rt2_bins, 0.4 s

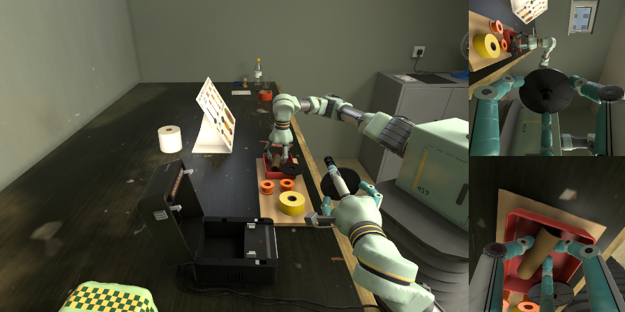R 311 -517 863, 2 3 -100, -84 54 0, 30, tips 0 -31 147, 16 11 144, -16 10 144. L 421 -25 1080, -37 -93 0, 47 -19 86, 80, tips 0 47 146, 42 -25 146, -42 -25 146. Base. Camera 824 402 1456, -28 -83 -48, -94 33 -1

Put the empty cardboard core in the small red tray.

0 128 128 127 128 128 128 191 128 115 132 130 136 129 127 135 129 128 128 128 128 128 128 138 128 128 128 128 128 128 128 128 128 128 128 128
